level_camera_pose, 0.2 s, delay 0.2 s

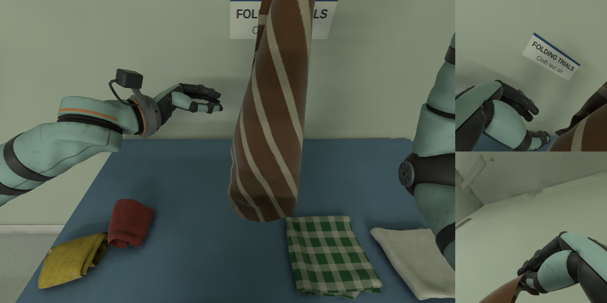R 80 -63 324, -81 47 35, -43 -88 19, 0, tips 11 35 104, 18 39 104, 4 41 105. L -23 184 354, 97 21 13, 13 0 -99, 26, tips 13 -20 105, 18 -59 105, 4 -58 105. Base. Head 0 30. Camera 1323, 0 65 76, 100 0 0
R520484331419547535457412519000t500500500i500500500m500500500 L494546339597521513513500401026t500500500i500500500m500500500 B500500500 E500500

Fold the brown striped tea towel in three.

Rt506532482i497481488m500489494 Li500501500
